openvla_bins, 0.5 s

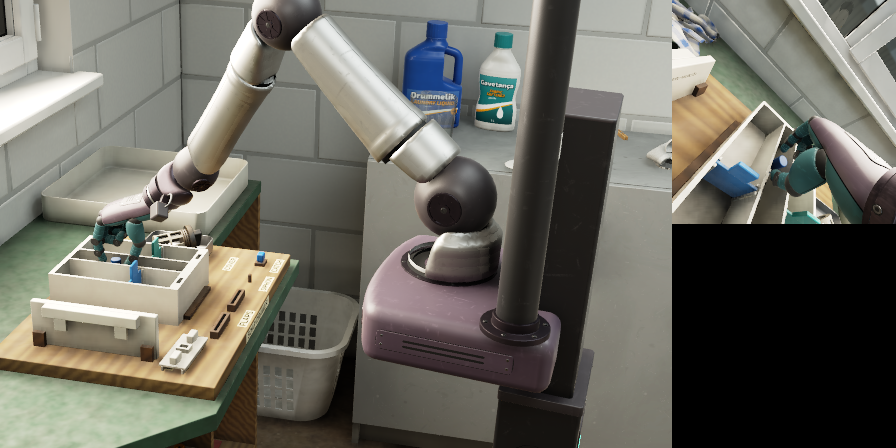R -386 61 1687, -21 84 50, -97 -25 2, 18, tips 15 24 124, 15 69 126, 7 44 71, -10 41 63, -22 40 57. Base. Camera 819, 4 -92 -39

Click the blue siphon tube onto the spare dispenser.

127 129 132 97 143 109 47 128 128 128 128 128 128 128 128 131 128 128 130 129 127 129 128 128 128
